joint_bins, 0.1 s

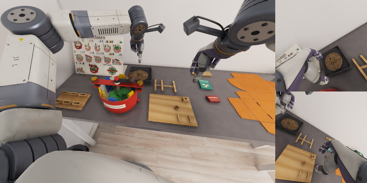R joints 109 35 -76 116 79 -99 78, 482 -85 263, 0 0 -100, 100 1 0, 48, tips 15 15 124, 24 78 125, 6 78 125, -10 40 66, -21 39 60. L joints 119 37 -108 91 77 -78 75, 642 200 213, 1 0 -100, -94 -35 -1, 70, tips 14 -4 124, 24 -89 125, 7 -89 125, -10 -40 66, -22 -39 59. Torso joints 628. Base. Camera 125 27 480, 64 23 -73, 34 -94 0

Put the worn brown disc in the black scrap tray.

128 128 128 128 128 128 128 127 128 128 128 128 128 128 128 128 128 128 128 128 128 128 128 130 128 129 130 129 126 129 186 128 128 128 128 128 128 128 128 128 128 128 128 128 128 128 128 128 128 128
